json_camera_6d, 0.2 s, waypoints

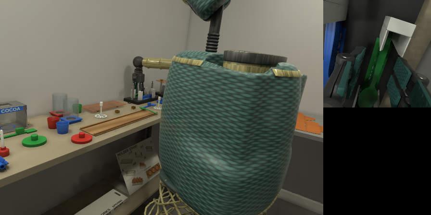R -180 -116 1661, -5 94 34, -83 -23 51, 46. Base. Camera 404, 10 -96 -26
{"arm": {"position": [-0.180, -0.116, 1.661], "rotation": [-0.555, 0.254, -0.792, -0.830, -0.230, 0.508], "gripper": 0.046}, "base": [0.000, 0.000, 0.000]}

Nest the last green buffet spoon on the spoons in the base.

{"arm": {"position": [-0.180, -0.117, 1.661], "rotation": [-0.554, 0.254, -0.793, -0.831, -0.229, 0.507], "gripper": 0.046}, "base": [0.000, 0.000, 0.000]}
